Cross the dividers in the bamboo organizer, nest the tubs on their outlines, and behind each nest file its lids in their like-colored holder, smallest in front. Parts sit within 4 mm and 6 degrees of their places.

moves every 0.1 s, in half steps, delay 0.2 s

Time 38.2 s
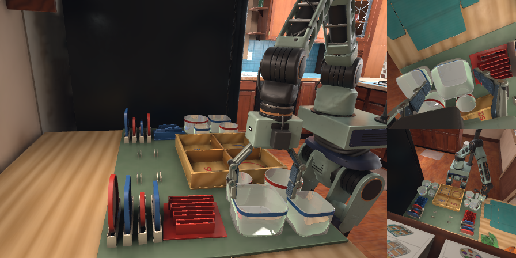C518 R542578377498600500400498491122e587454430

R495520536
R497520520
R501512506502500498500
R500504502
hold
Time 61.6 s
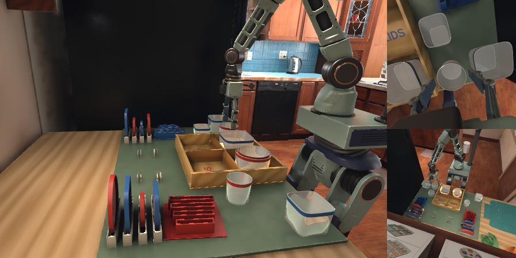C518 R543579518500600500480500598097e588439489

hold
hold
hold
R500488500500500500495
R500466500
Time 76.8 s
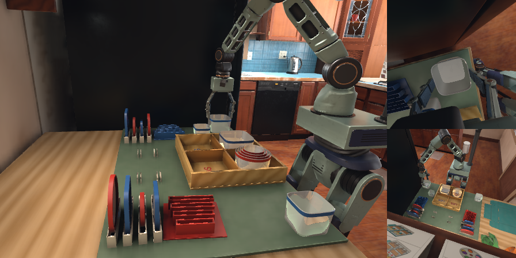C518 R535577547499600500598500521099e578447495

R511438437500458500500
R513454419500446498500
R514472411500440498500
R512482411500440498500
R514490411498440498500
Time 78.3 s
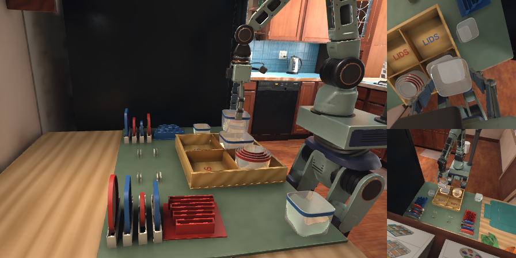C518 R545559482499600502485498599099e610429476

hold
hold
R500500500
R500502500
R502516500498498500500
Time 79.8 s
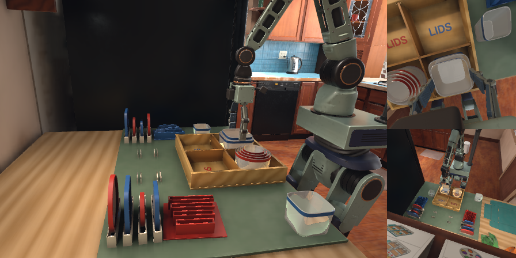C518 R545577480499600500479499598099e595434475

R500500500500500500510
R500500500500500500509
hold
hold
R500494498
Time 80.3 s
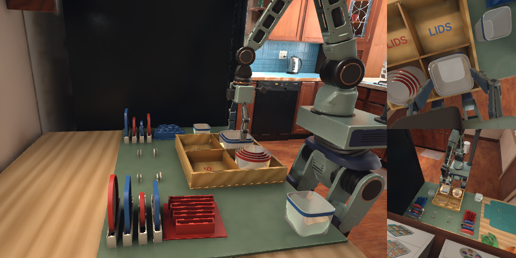C518 R545577480499600500479499598108e596434475

R503480496500498500500
R507476481500490500500
R512482453500480500500
R519490422500468500500
R526494397500456500500
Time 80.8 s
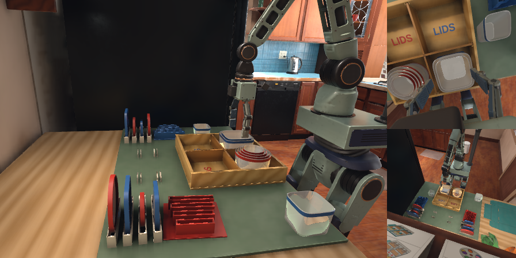C518 R547573475499600500471500596108e600432474

R530498385500450500500
R532500381500448500500
R530500381500450500500
R531500379500450498500
R531500379498448498500
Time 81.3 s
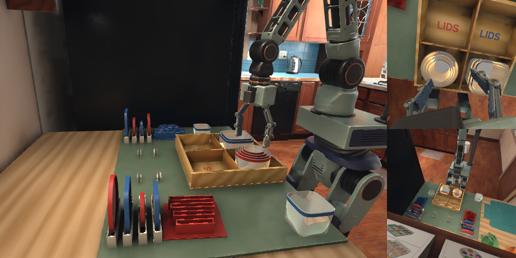C518 R555572440498600501429498570108e604432466

R530502381498450500500
R530500381498450500500
R530500381498448500500
R531500379498448500500
R531502379498450500500
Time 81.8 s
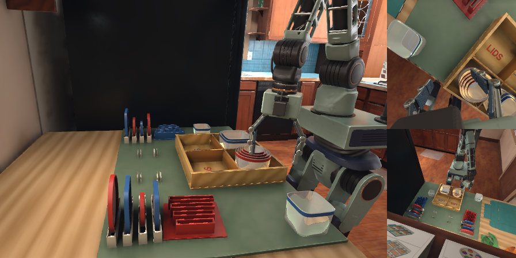C518 R563572411499600501405498533108e600435455

R530502383500450500500
R527502391500454500500
R523504408498462500500
R517506434498472500500
R509504463498484500500
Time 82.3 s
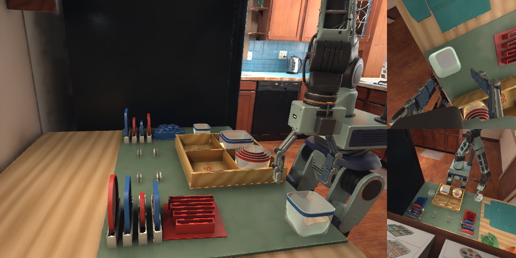C518 R571573380499600501401499489108e595443440

R504502486498494500500
hold
hold
hold
R500512500500500500489
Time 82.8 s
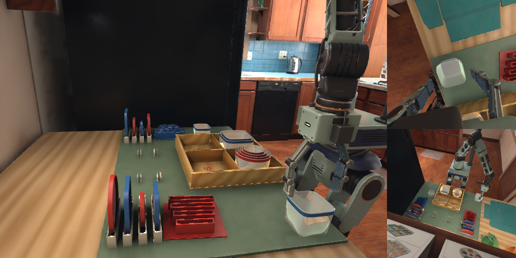C518 R572574375499600500402499481108e594445437

R500524498
R498528498500498498500
R500524500
R500514500
hold
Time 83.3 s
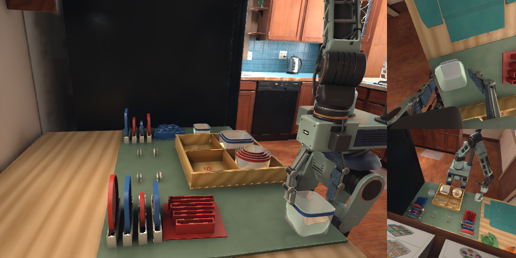C518 R572579375500600500402500480097e592447435

hold
hold
R500500500500500500480
hold
hold
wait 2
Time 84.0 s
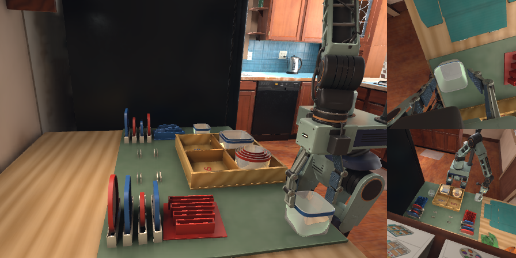C518 R572579375500600500402500480084e592448435

hold
R500488502
R500466502
R496438512500506500500
R492418531500514500500
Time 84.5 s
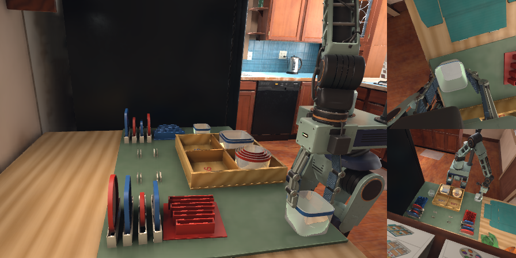C518 R572576375500600500402500480082e593446436

R486420561500526500500
R478434590500538500500
R471454611500546498500
R467474621502552498500
R467490625502554498500
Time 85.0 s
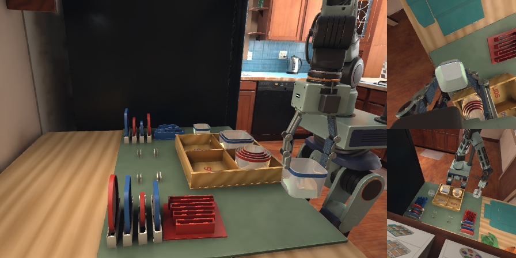C518 R568558391499600499400499504081e604434455

R467498625502554500500
R467500627502554500500
R466500629502554500500
R467500625502554500500
R467500625502554500500
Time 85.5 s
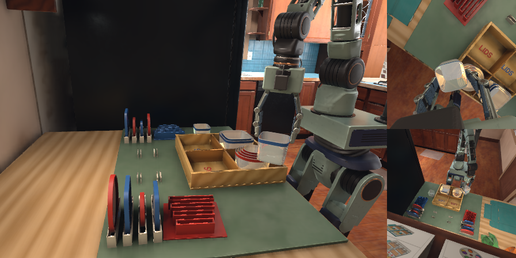C518 R559556425499600499415500552081e614429468

R467500625502554500500
R467500625502554500500
R467502623502552500500
R467504621502550500500
R472506601502544500500
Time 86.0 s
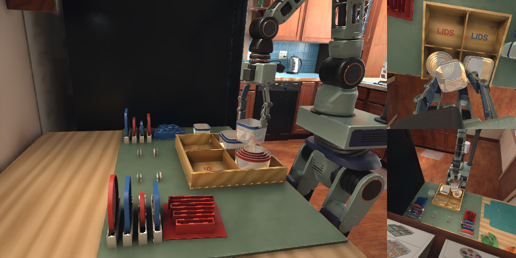C518 R550556459499600499452500588081e616428474

R480508572502530500500
R486506541502518500500
R494504515
hold
hold
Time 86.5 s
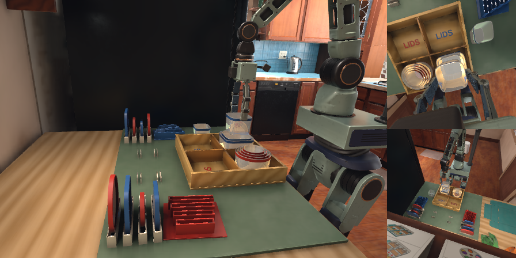C518 R545557480499600499480501598081e611429477

hold
R500516500502498500500
R500534500
R498550498500498500500
R498556500
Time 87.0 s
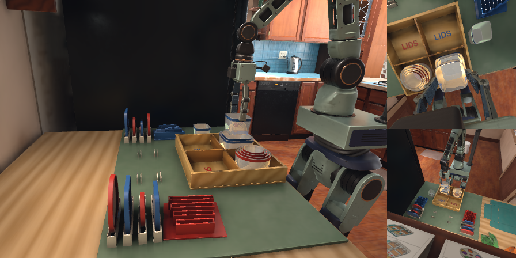C518 R545560480499600501479499598081e608430476

R500552500
R502542500
R500528500
R500518500
R500508500
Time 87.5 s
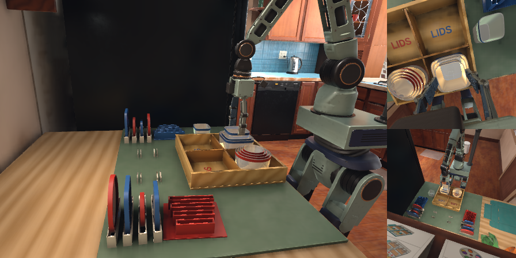C518 R545573480499600500479500598081e598433476

hold
R500500500
hold
R500500500500500500510
R500500500
hold
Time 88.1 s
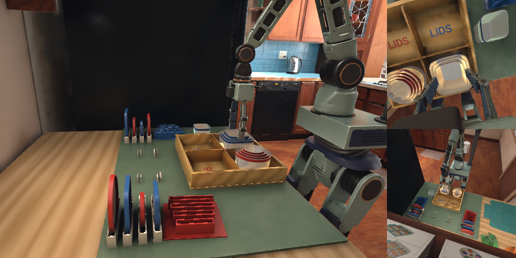C518 R545575480499600500479499598081e597433476

hold
R500498500
R495486503
R488476511
R467478532
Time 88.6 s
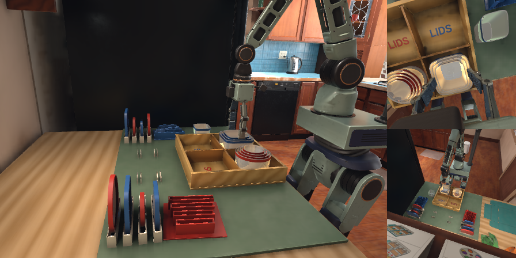C518 R545575480499600500479499598092e598433476

R442486555
R417492574
R406496584
R406500586500502500500
R415506579
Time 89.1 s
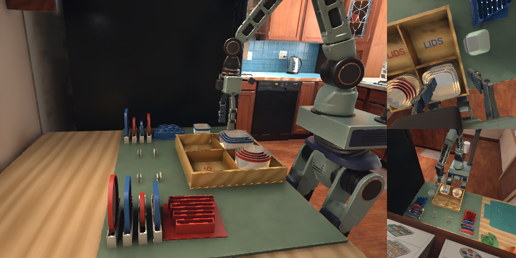C518 R528570496499600500479500598092e589437481

R435512560
R459516537
R482510516
hold
R500500500
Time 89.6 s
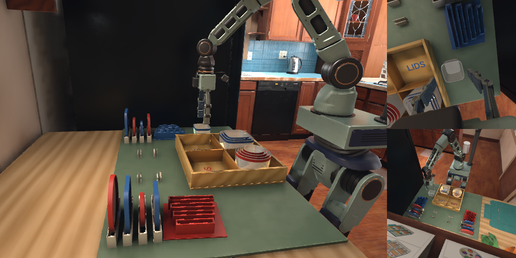C518 R513573510500600500479500598092e577446488

hold
R500502500500500500489
R500512500
R500524500
R500528500500502500500
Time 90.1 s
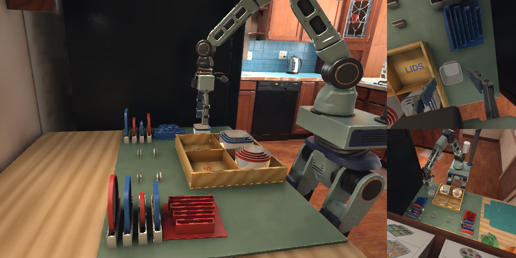C518 R513573510499600500479500598086e576446488

R500524500
R500514500
hold
hold
hold
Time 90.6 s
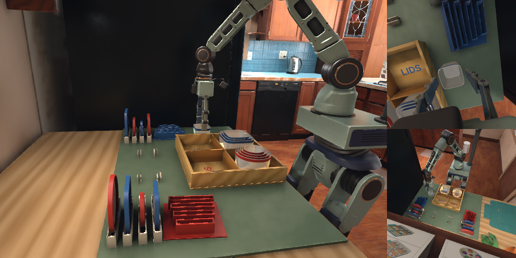C518 R513579510499600500480500598081e574448489

R500498500500500500481
hold
R500500500
hold
hold
hold
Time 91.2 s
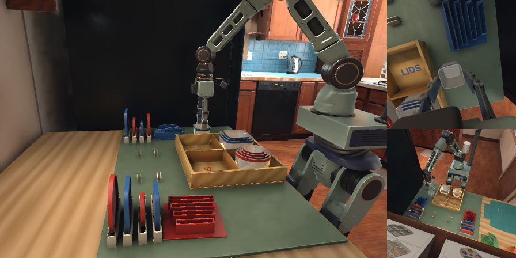C518 R513579510499600500480500598066e574448489

R500490500500500500494
R500470500
R507444493
R519420482
R537418467
R555428449
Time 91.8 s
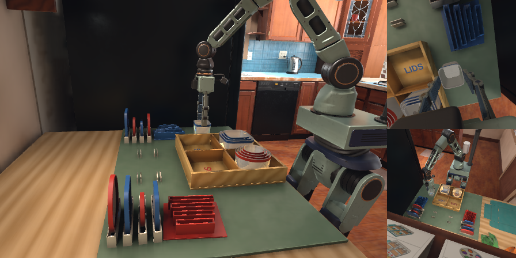C518 R514570509499600500480500598066e581442486

R572446433500498498500
R583466424
R587484423
R583494424
R569502437
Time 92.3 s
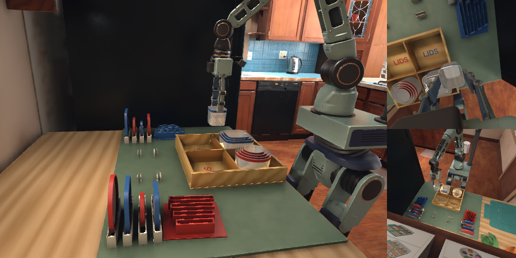C518 R531554492498600501479499598066e604431479

R546510456
R525512477
R509506491
R502500498500500500500
R500500500
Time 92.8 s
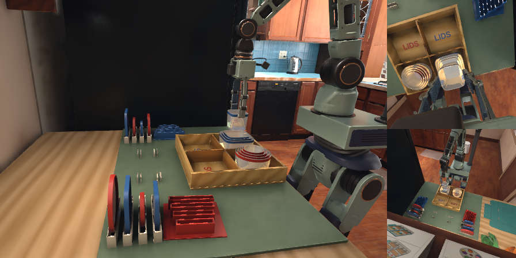C518 R545556480499600500479500598065e612429477

hold
R500510500
R500526500
R500542500
R500554500
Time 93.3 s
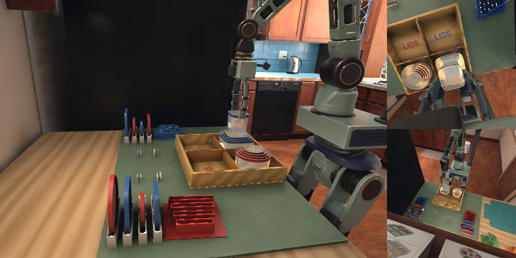C518 R545558480499600500479499598065e611429477

R500556500
R500548500
R500536500
R500524500
R500514500
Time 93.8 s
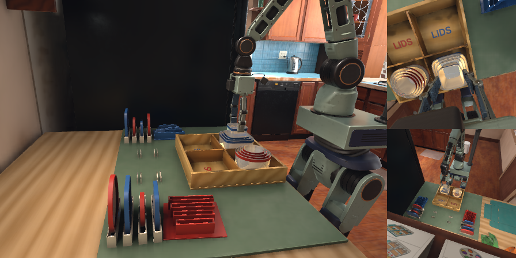C518 R545571480500600500479499598065e600432476

hold
hold
hold
R500500500500498500540
R500500500500498500540
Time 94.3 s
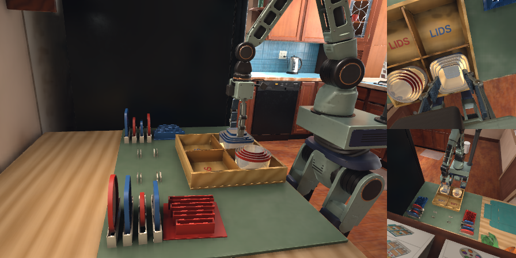C518 R545574480499600500479499598065e598433476

R500500500500500500540
R500500500500500500540
R500500500500500500535
hold
hold
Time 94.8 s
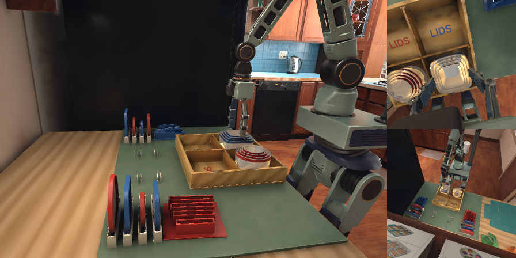C518 R545574480499600500479499598118e598433476

hold
R498492498500502500500
R497480494500504500500
R489476474500512500500
R479482445500526500500
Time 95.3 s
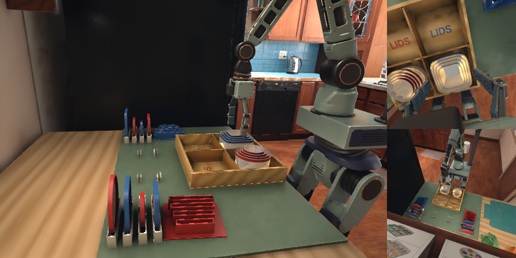C518 R544571479499600500480499598119e600432476

R467490417500540500500
R458496395500550500500
R453498385498554500500
R450498380498558502500e468522435
R450500380498558502500
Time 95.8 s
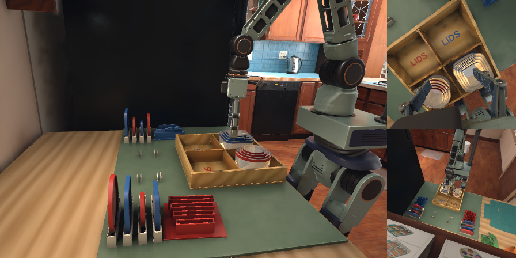C518 R535569456499600501519499598119e595435466

R452500380498556502500
R452500380498558502500
R450500380498558502500
R450502380498558502500
R451502382498556502500
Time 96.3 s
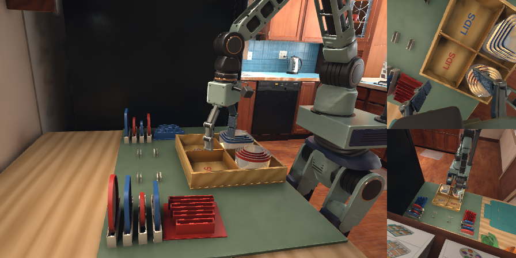C518 R521568423499600501568500574119e587444447

R451504382498556502500
R451510382498558502500
R455524389498554502500
R459538402498546502500
R468546427498536502500
